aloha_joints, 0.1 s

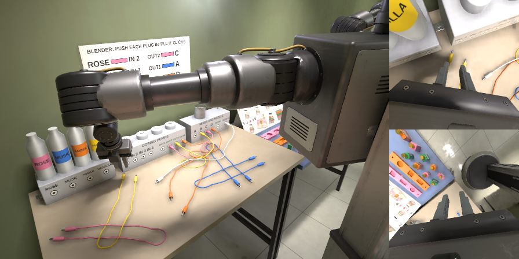R joints 116 25 -106 138 -70 12 -70, 373 -169 249, 0 0 -100, -100 -2 0, 26. L joints 86 98 -110 96 -46 1 84, 360 667 87, 35 -4 -93, -7 -100 1, 26. Torso joints 793. Camera -394 518 590, 88 -16 -45, -19 -98 -2
[1.500, 1.702, -1.918, 1.671, -0.794, 0.023, 1.462, 0.24, 2.017, 0.444, -1.849, 2.402, -1.220, 0.214, -1.226, 0.24, 0.793]

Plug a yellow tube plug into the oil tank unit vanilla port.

[1.465, 1.673, -1.963, 1.620, -0.717, 0.041, 1.432, 0.24, 2.017, 0.444, -1.849, 2.404, -1.220, 0.214, -1.225, 0.24, 0.793]
